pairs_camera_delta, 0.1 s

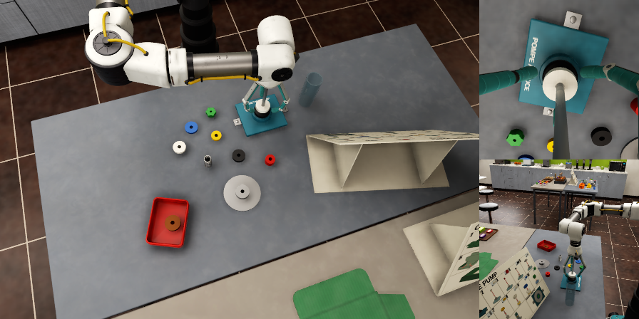R 71 -169 1043, -4 37 93, 4 93 -37, 60, tips 0 -37 199, 32 18 200, -32 18 199. Base. Camera 1791, 4 -37 -93

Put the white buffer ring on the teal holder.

position x=+1 y=-7 z=-18 rotation rx=-0.1 ry=-0.1 rz=+0.0 grip=+1 thumb thumb_x=+0 thumb_y=+0 thumb_z=+0 index index_x=+0 index_y=+0 index_z=+0 middle middle_x=+0 middle_y=+0 middle_z=+0 | base forward=+0 left=+0 turn_left=+0.0
